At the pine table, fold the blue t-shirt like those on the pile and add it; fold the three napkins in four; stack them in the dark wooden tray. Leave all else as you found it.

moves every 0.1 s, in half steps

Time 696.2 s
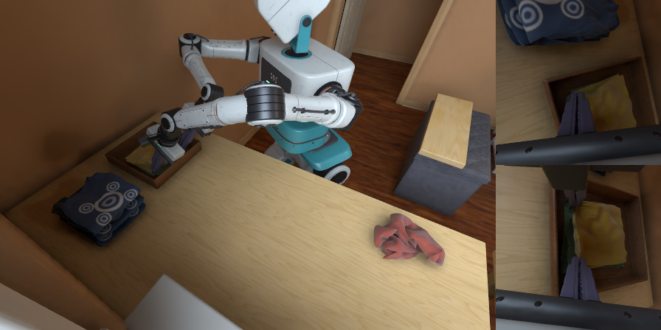C545 R435663438446584495433461563003e444594510 L416664410453587511431455556002e510574372

R503494499 L503494499
R504494497500500500519 L504494497498500499520
R505492496 L504492497
R504492497 L505492498500500500500
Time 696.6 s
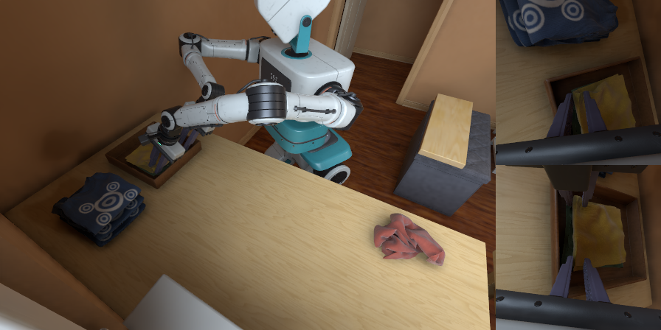C545 R436661437446584495433461563022e444593510 L417662409453588511430456557022e510573371

R503494499
L501498498
hold
hold
R504496497 L504496497
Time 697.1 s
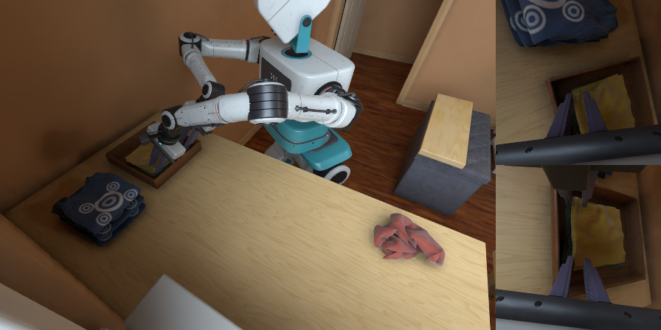C545 R436661437446584495433461563022e444593509 L418661409453588511430456556022e511572371

R510490494 L509490496
R516480491498500499500 L517480493
R521472491497500496503 L521472491497498496503
R523468492497498496500 L524468490497498494500
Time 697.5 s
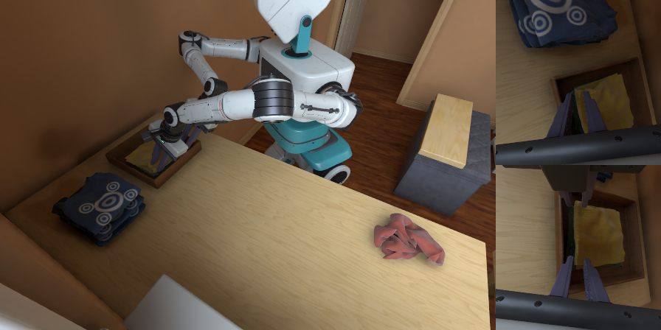C545 R439656436447585494432462563022e445591508 L421657408454588510430457556022e514569369

R522468493497496494500 L523468492497500494500
R523466492495496493500 L522468493495498493500
R520468492495498493500 L521466495493498492500
R520468492497498494500 L521466495494498490500
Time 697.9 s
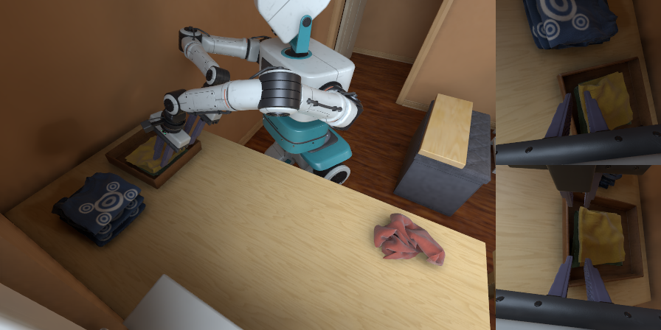C545 R444649434451587490429468563025e445588509 L426650406458591506427463557025e517564369

R520466492495496493504 L520468492494498490504
R520466492495496493500 L520468492494498490500e507478513
R519468494495496493500 L519466494494498490500
R516470495497496494500 L517470493494498490500
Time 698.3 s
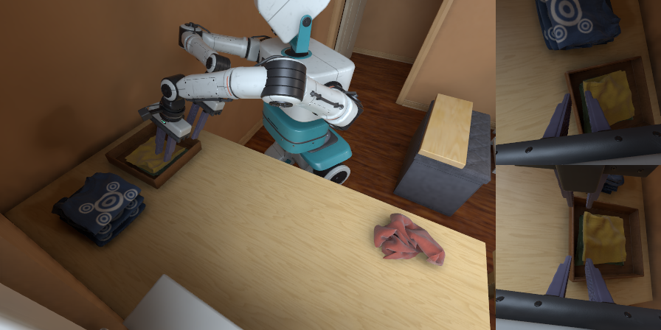C545 R449642433456589485426474562029e445585510 L430642405465594501423471557029e519560371

R514476496497498494500 L514476496495498493500
R509484496 L508484498496500495500
R506488497 L505488498497500496500
R503494499498498499500
